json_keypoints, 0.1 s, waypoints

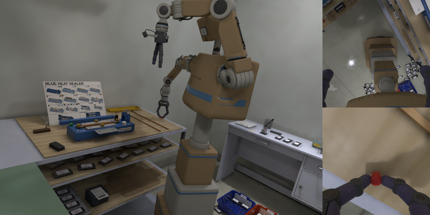R 81 -625 43, 0 0 -100, 89 -45 0, 12, tips 0 -15 146, 0 14 146. L 340 58 526, 0 0 -100, 0 -100 0, 126, tips 0 75 146, 0 -74 147. Base. Camera 579 1133 600, -26 -93 -25, -96 22 15
{"right": {"points": [80.1, -625.5, 163.1, 66.3, -618.0, 43.1, 95.1, -632.4, 43.2], "thumb": [0.0, -15.0, 145.6], "index": [0.0, 13.8, 146.0]}, "left": {"points": [340.2, 58.1, 646.2, 340.0, -14.6, 526.0, 339.9, 131.5, 526.4], "thumb": [0.0, 74.6, 146.0], "index": [0.0, -74.0, 146.5]}, "base": [0.0, 0.0, 0.000]}

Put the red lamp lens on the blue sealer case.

{"right": {"points": [122.0, -587.1, 179.4, 112.8, -583.1, 59.4, 132.0, -590.1, 59.5], "thumb": [0.0, -2.3, 140.3], "index": [0.0, -4.9, 138.1]}, "left": {"points": [340.2, 58.2, 646.2, 340.1, -14.8, 526.2, 340.1, 131.3, 526.3]}, "base": [-0.5, -0.1, -0.001]}
